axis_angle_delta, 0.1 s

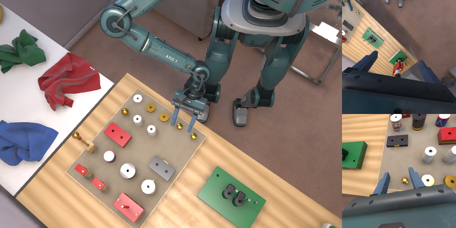R 390 -262 830, 68 -20 -71, -29 -96 -1, 52. L 513 205 1315, 0 0 -100, 0 100 0, 110. Base. Camera 685 -266 1767, -34 -4 -94, -10 99 0

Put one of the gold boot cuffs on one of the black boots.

right position: -3.6 -3.7 -0.1; rotation: -0.08 -0.01 -1.00 6.0
left position: 0.0 0.0 0.0
base: 0.0 0.0 0.0
